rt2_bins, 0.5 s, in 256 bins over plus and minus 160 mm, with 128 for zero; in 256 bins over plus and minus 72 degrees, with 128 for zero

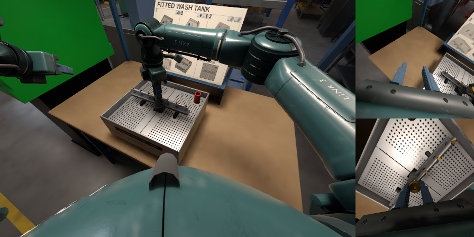R 524 46 198, 0 1 -100, -93 -37 -1, 27. L 514 337 309, 78 2 -63, 1 -100 -1, 40. Base. Head -4 50. Camera 106 -5 531, 64 -5 -77, -7 -100 0

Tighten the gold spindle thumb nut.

0 128 128 128 128 128 119 216 128 128 128 128 128 128 163 128 128 128 128 128
